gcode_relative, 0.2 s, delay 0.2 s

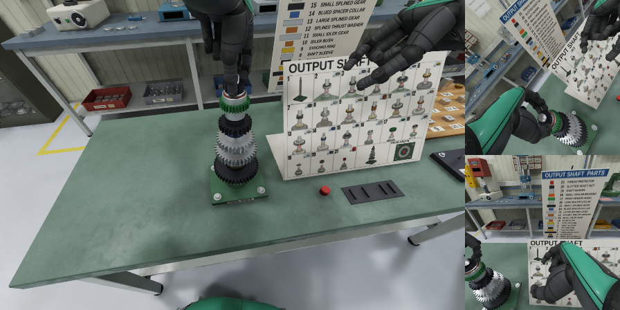R 501 -160 300, 0 62 -79, 100 0 1, 32, tips 16 15 125, 15 79 126, 6 44 74, -10 40 66, -21 39 60. L 469 36 296, -1 -1 -100, -99 15 1, 27, tips 15 -26 125, 24 -67 125, 6 -69 126, -10 -40 66, -21 -39 59. Base. Camera 192 7 431, 66 9 -75, 11 -99 -3

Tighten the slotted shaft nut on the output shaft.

T1 G91 G1 X0.0 Y0.0 Z0.0 A0.0 B0.0 C0.0 S31.8
T2 G91 G1 X0.3 Y-0.4 Z0.3 A0.2 B0.0 C-25.4 S8.9
T2 M100 (thumb) -1.2 -2.1 -0.5
T2 M100 (index) -0.4 1.3 -0.3
T2 M100 (middle) -0.3 1.6 0.1
T2 M100 (ring) 0.0 -0.1 -2.7
T2 M100 (little) 0.0 -0.6 -1.8
